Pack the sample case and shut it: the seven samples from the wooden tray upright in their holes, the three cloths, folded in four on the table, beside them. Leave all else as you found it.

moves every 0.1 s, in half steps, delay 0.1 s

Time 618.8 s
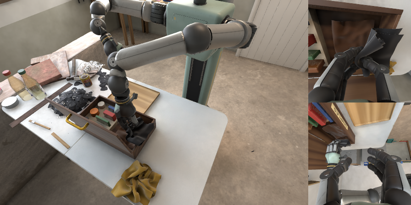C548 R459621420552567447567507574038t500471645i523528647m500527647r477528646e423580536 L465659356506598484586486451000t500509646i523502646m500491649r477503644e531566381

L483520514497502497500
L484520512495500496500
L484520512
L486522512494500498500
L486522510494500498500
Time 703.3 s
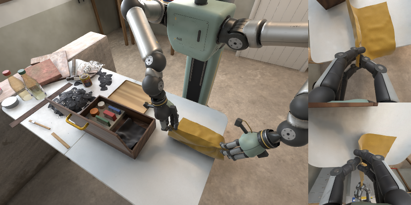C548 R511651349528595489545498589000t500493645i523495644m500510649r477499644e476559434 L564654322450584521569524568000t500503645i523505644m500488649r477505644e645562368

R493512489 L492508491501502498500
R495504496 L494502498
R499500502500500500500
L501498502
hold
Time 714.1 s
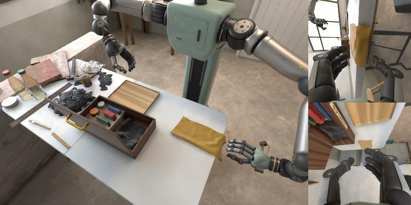C548 R461621419552567447566508574026t500477645i523521647m500521647r477522646e423578534 L581681334417526549522597487059t500539645i523462646m500462646r477462646e644606363

R494496505
R501498502
hold
hold
L499500504
L496504507
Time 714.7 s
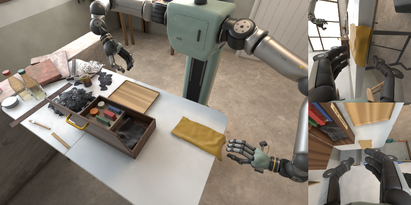C548 R460621420552567447566507575026t500477645i523521647m500521647r477522646e423578535 L581681334417526549522597487059t500539645i523462646m500462646r477462646e644606363

R501498502498500499500 L493506510
L491508510
L490508512
L488506511
L488504511
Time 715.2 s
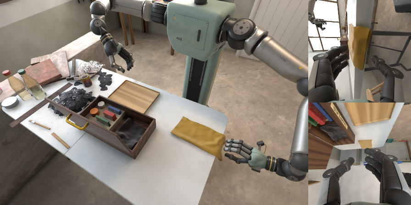C548 R460621420553567447566507574026t500477645i523521647m500521647r477522646e423579536 L579684336417526549522597487059t500539645i523462646m500462646r477462646e645608364

L488500511
L486500512
L483498514
L481498513
L483498514
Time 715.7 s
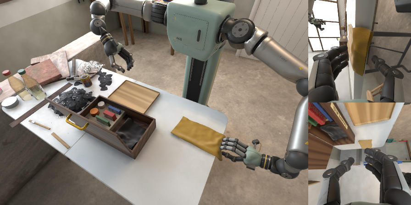C548 R460621420553567447566507574026t500477645i523521647m500521647r477522646e423579536 L575685339417526549522597487059t500539645i523462646m500462646r477462646e647610366

L486498510
L489496507
L494492505
L498488506
L499484504
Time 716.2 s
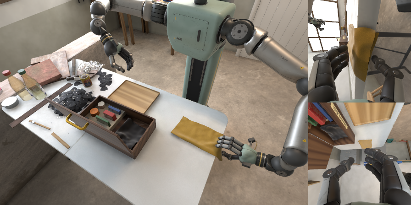C548 R460621420553567447566507574026t500477645i523521647m500521647r477522646e423579536 L572684341417526549522597487059t500539645i523462646m500462646r477462646e648611367

L499480502
L501478502
L501480502
L504482501
L504482501
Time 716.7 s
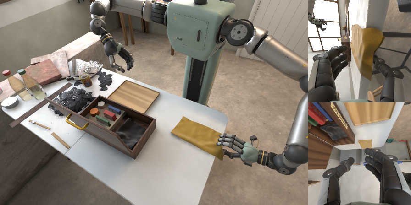C548 R460621420553567447566507574026t500477645i523521647m500521647r477522646e423579536 L572679341417526549522597487059t500539645i523462646m500462646r477462646e651608369

L504480499
L506482500
L506486500
L504490501
L501494502
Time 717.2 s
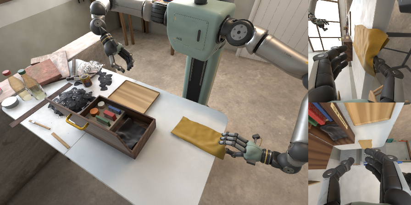C548 R460621420553567447566507574026t500477645i523521647m500521647r477522646e423579536 L573675340417526549522597487059t500539645i523462646m500462646r477462646e652606369

hold
hold
L501500502t500498500i500502500m500502500r500502500
L501502502t500495500i500505500m500505500r500505500
L502504501
L502504501t500495500i500505500m500505500r500505500
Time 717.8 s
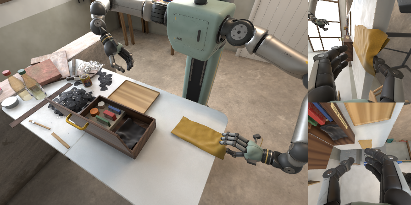C548 R460621420553567447566507574026t500477645i523521647m500521647r477522646e423579536 L574675340417526549522597487057t500538645i523464646m500464646r477464646e652605369

L502504501t500495500i500505500m500505500r500505500
L501504502t500495500i500505500m500505500r500505500
L502506501t500495500i500505500m500505500r500505500
L504506501t500495500i500505500m500505500r500505500
R499500502 L502504501t500495500i500505500m500505500r500505500
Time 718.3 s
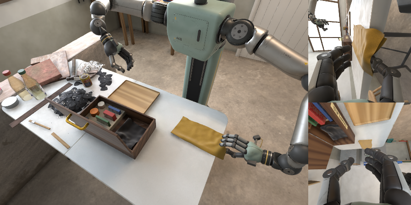C548 R460621420553567447566507574026t500477645i523521647m500521647r477522646e423579536 L574677340417526549522597487043t500532645i523471647m500471646r477471647e651607368

L501504502t500495500i500505500m500505500r500505500
L501504502t500495500i500505500m500505500r500505500
L502504501t500495500i500505500m500505500r500505500
L502506501t500495500i500505500m500505500r500505500
L502506501t500495500i500505500m500505500r500505500
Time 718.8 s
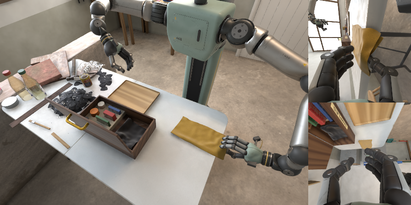C548 R460621420553567447566507574026t500477645i523521647m500521647r477522646e423579536 L575679339417526549522597487029t500525645i523478647m500478646r477478646e650607367

L501504502t500495500i500505500m500505500r500505500
L502504501t500495500i500505500m500505500r500505500
L502504501t500495500i500505500m500505500r500505500
L502504501t500495500i500505500m500505500r500505500
L502504501t500495500i500505500m500505500r500505500
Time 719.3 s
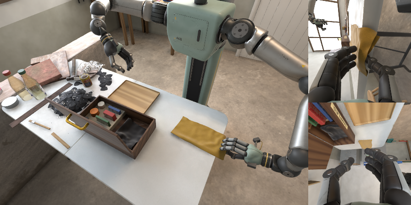C548 R460621420553567447566507574026t500477645i523521647m500521647r477522646e423579536 L575681339417526549522597487015t500518645i523485647m500485646r477485647e648608367

L501504502t500495500i500505500m500505500r500505500
L501502502t500495500i500505500m500505500r500505500
L501500502t500495500i500505500m500505500r500505500
Lt500495500i500505500m500505500r500505500
Lt500495500i500505500m500505500r500505500
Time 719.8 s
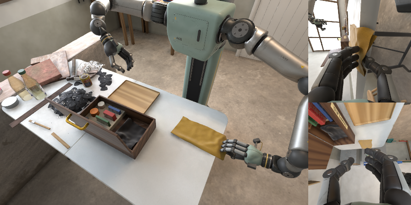C548 R460621420553567447566507574026t500477645i523521647m500521647r477522646e423579536 L576682339417526549522597487002t500512645i523492647m500492647r477492647e648609366

Lt500495500i500505500m500506500r500505500
Lt500494499i500505500m500507499r500505500
Lt500497498i500501499m500504498r500501499
Lt500492497i500503499m500507497r500503499
Lt500487495i500505498m500509496r500505498
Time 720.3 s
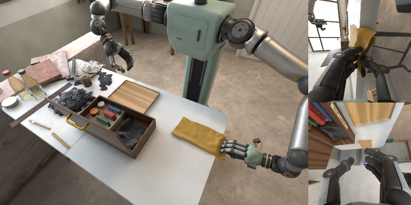C548 R460621420553567447566507574026t500477645i523521647m500521647r477522646e423579536 L576682339417526549522597487000t500510646i523498647m500493649r477498647e648609366

Lt500485494i500506498m500511496r500506498
hold
Lr500504498
hold
hold
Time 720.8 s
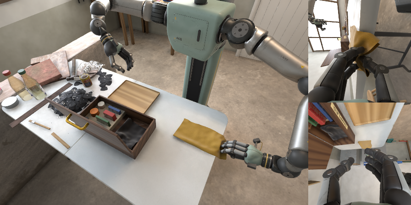C548 R460621420553567447566507574026t500477645i523521647m500521647r477522646e423579536 L576682339417526549522597487000t500508646i523504645m500492649r477502645e648609366

hold
L497492503499502498500
L497484503499504496500
L497476503498508491500
L494470505498510487500
L494466505498510487500
